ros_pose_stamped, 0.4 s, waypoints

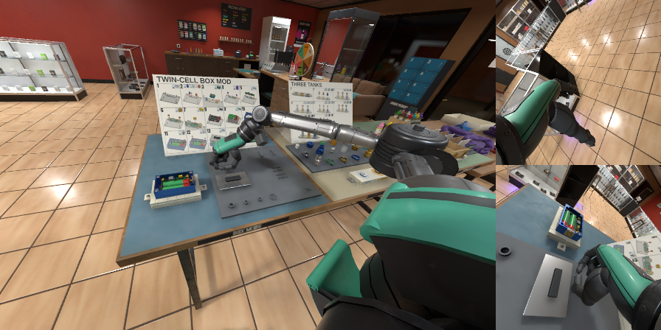R 509 -309 32, 2 4 -100, 56 82 5, 0, tips 18 36 105, 19 54 108, 6 45 63, -9 41 57, -21 41 51. L 477 359 298, 0 0 -100, -85 -53 0, 96, tips 15 12 123, 21 -106 124, 4 -106 125, -13 -107 122, -28 -104 102. Base. Head -40 30. Camera 135 -59 389, 58 -56 -59, -64 -76 10
right_pose: {position: {x: 0.5086, y: -0.3093, z: 0.0323}, orientation: {x: 0.296, y: 0.955, z: 0.022, w: 0.006}}
right_gripper: {position: 0.0000}
right_thumb: {thumb_x: 0.0176, thumb_y: 0.0363, thumb_z: 0.1054}
right_index: {index_x: 0.0195, index_y: 0.0544, index_z: 0.1080}
right_middle: {middle_x: 0.0063, middle_y: 0.0450, middle_z: 0.0635}
right_ring: {ring_x: -0.0095, ring_y: 0.0409, ring_z: 0.0569}
right_little: {little_x: -0.0214, little_y: 0.0406, little_z: 0.0514}
left_pose: {position: {x: 0.4771, y: 0.3592, z: 0.2977}, orientation: {x: -0.875, y: 0.484, z: -0.001, w: 0.000}}
left_gripper: {position: 0.0960}
left_thumb: {thumb_x: 0.0151, thumb_y: 0.0120, thumb_z: 0.1231}
left_index: {index_x: 0.0211, index_y: -0.1057, index_z: 0.1242}
left_middle: {middle_x: 0.0040, middle_y: -0.1062, middle_z: 0.1253}
left_ring: {ring_x: -0.0125, ring_y: -0.1069, ring_z: 0.1215}
left_little: {little_x: -0.0281, little_y: -0.1044, little_z: 0.1022}
base: {forward: 0.0000, left: 0.0000, turn_left: 0.000}
head: {pan: -0.704, tilt: 0.522}

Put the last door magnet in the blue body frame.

right_pose: {position: {x: 0.4929, y: -0.2301, z: 0.0550}, orientation: {x: 0.372, y: 0.928, z: 0.024, w: 0.010}}
right_thumb: {thumb_x: 0.0181, thumb_y: 0.0416, thumb_z: 0.1030}
right_index: {index_x: 0.0202, index_y: 0.0490, index_z: 0.1048}
right_middle: {middle_x: 0.0063, middle_y: 0.0452, middle_z: 0.0628}
right_ring: {ring_x: -0.0103, ring_y: 0.0427, ring_z: 0.0558}
right_little: {little_x: -0.0211, little_y: 0.0406, little_z: 0.0512}
left_pose: {position: {x: 0.4770, y: 0.3594, z: 0.2976}, orientation: {x: -0.875, y: 0.484, z: -0.001, w: 0.000}}
